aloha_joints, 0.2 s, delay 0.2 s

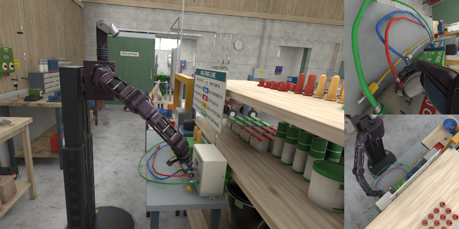R joints 70 51 -125 48 -10 40 20, 522 -393 909, 52 -17 -83, -10 96 -26, 13, tips 14 27 104, 21 52 106, 5 52 105, -9 36 47, -18 35 43. Torso joints 838. Base. Camera 300 -1269 1431, 13 96 -24, 99 -12 6
[1.228, 0.896, -2.176, 0.839, -0.170, 0.701, 0.353, 0.16, 0.014, 0.027, 0.104, 0.021, 0.052, 0.106, 0.005, 0.052, 0.105, -0.009, 0.036, 0.047, -0.018, 0.035, 0.043, 0.838, 0.000, 0.000, 0.000]

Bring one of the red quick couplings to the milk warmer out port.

[1.212, 0.868, -2.161, 0.777, -0.160, 0.734, 0.344, 0.00, 0.014, 0.049, 0.096, 0.018, 0.039, 0.101, 0.005, 0.041, 0.101, -0.009, 0.036, 0.047, -0.018, 0.035, 0.043, 0.838, 0.000, 0.000, 0.001]
